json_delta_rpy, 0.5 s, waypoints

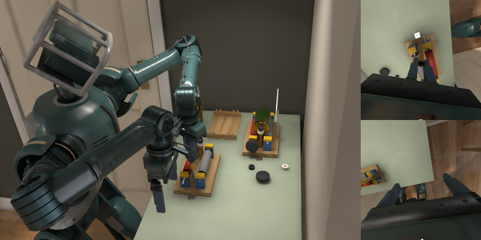R 363 -201 270, 0 -1 -100, 0 -100 1, 110. L 348 111 155, 0 0 -100, -87 50 0, 15. Base. Camera 635 -919 957, -25 81 -53, 97 23 -9

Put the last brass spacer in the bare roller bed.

{"right": {"position": {"x": 0.0, "y": -0.2, "z": -0.2}}, "left": {"position": {"x": 0.6, "y": 0.7, "z": -14.8}, "grip": 0.00}, "base": {"forward": -0.1, "left": 0.1, "turn_left": 0.0}}
